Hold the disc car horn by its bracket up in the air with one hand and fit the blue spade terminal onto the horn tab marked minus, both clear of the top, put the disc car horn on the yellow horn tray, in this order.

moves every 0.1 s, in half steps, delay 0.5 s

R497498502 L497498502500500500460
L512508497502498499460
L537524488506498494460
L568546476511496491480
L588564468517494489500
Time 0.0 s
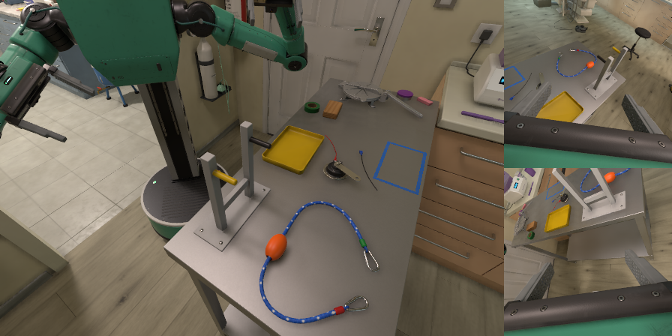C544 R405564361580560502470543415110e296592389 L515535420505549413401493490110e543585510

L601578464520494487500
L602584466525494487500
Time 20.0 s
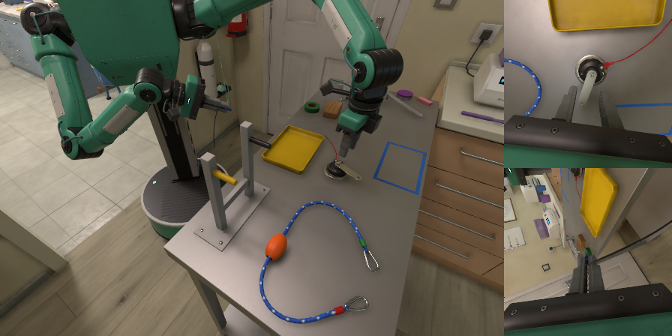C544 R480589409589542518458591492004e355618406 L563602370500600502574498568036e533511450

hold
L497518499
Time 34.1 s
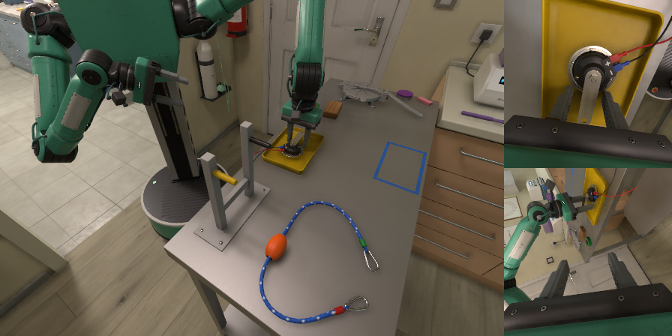C544 R450576408589541519460591492060e335617401 L536618405500600500415500552044e537500473

L484426508460500464500e425418524
L484438508467500471500e485478559
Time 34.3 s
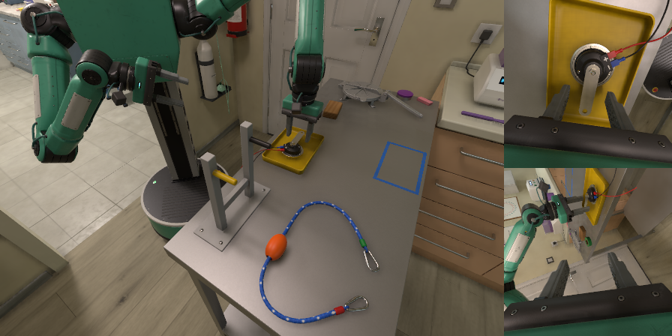C544 R451576408589541519460591492060e335617401 L536612406502600497415503552066e537497477

L494462506479500482500e518512555
L501484502490500492500
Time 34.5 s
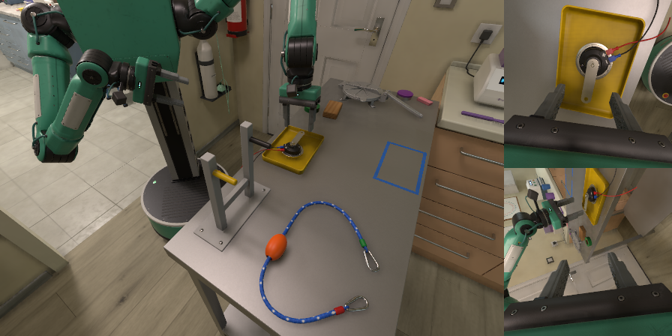C544 R451575408589541519460591492060e335617401 L535602407512598487416517551069e532489482

hold
hold
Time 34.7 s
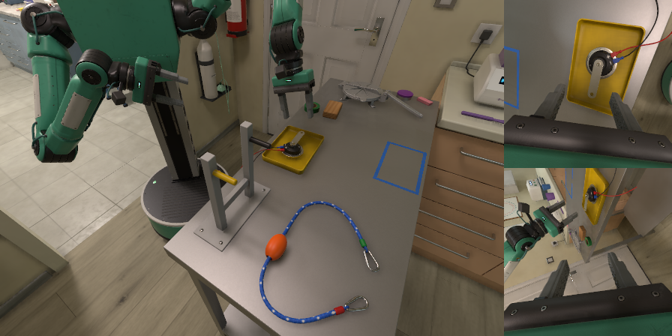C544 R450575408589541519460591492060e335617401 L534594407526592472420537547069e522476484

hold
R498498504
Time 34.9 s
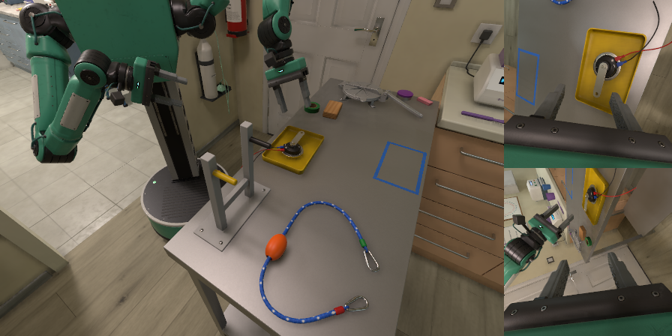C544 R450575408589541519460591492060e335617401 L532588408534586462424549542069e519472490

L499496506
hold
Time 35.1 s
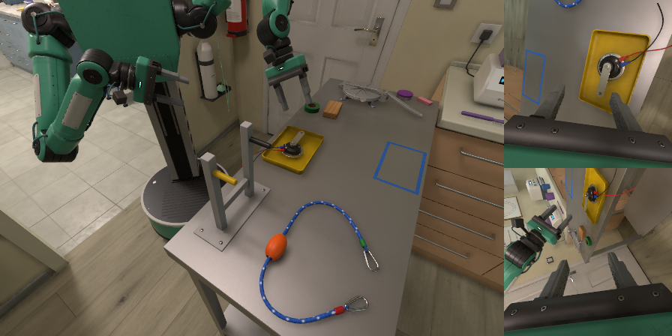C544 R451575408589541519460591492060e335617401 L533587408536585460425551541069e521474494

L497496502
R496498500
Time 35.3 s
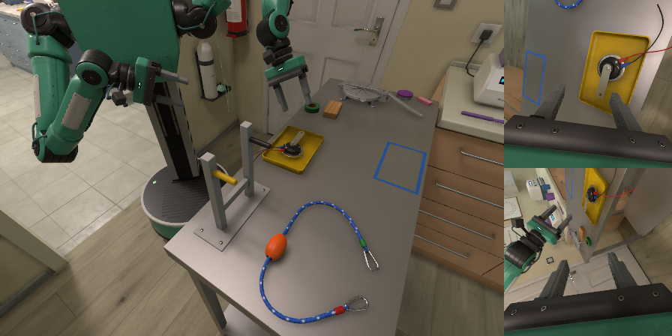C544 R450576407589541519460591492060e335617401 L533587408536585460425551541069e521474494

hold
hold
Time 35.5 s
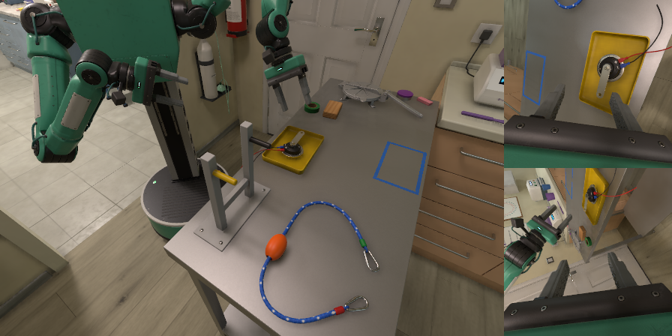C544 R450575408589541519460591492060e335617401 L533587408536585460425551541069e521474494

hold
hold
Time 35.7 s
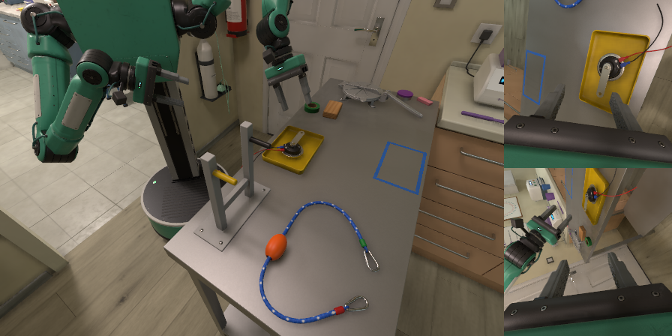C544 R451576408589541519460591492060e335617401 L533587408536585460425551541069e521474494

hold
hold
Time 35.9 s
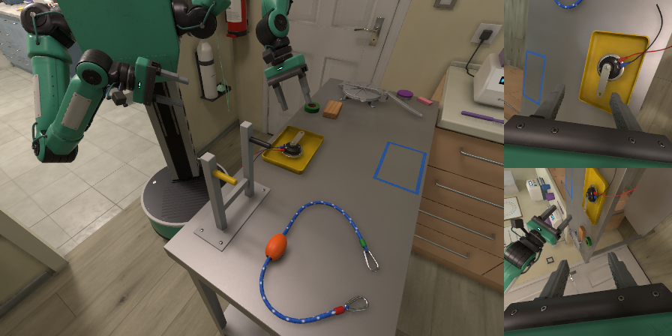C544 R450576408589541519460591492060e335617401 L533587408536585461425551541069e520473494

hold
hold
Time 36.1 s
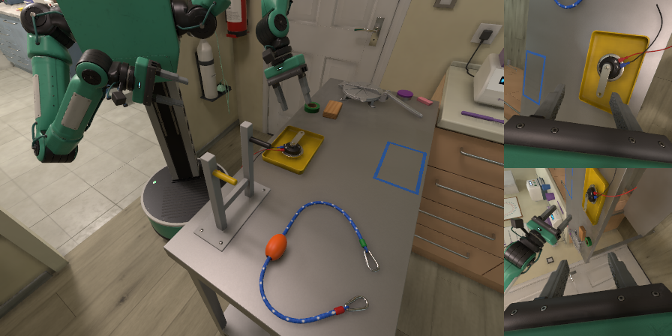C544 R450576408589541519460591492060e335617401 L533587408536585461425551541069e520473494

hold
hold
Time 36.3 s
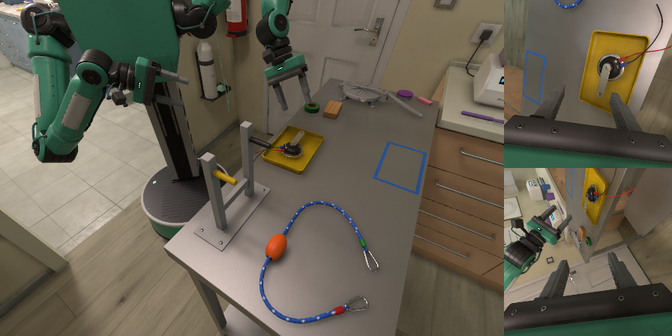C544 R450576408589541519460591492060e335617401 L533587408536585461425551541069e520473494

hold
hold
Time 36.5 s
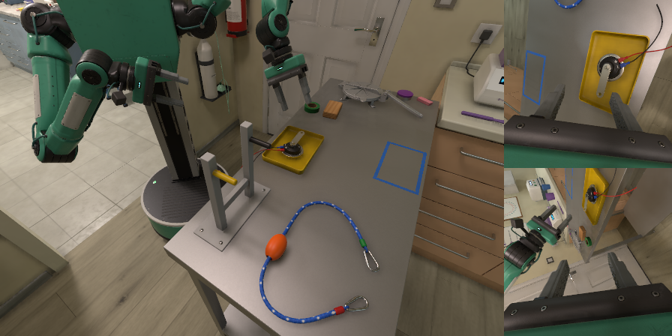C544 R450576408589541519460591492060e335617401 L533587408536585461425551541069e520473494

hold
hold
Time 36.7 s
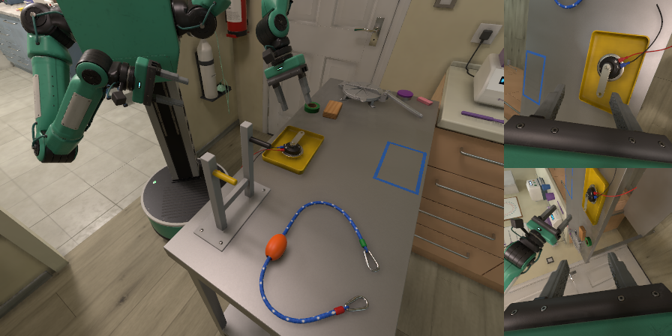C544 R450576408589541519460591492060e335617401 L533587408536585461425551541069e520473494

done
